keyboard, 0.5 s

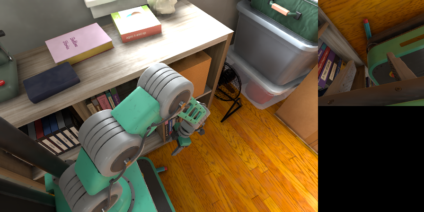R 23 875 374, -36 93 -9, 24 0 -97, 66. Camera 1245, -4 81 59, 100 5 0

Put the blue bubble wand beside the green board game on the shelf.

> f18
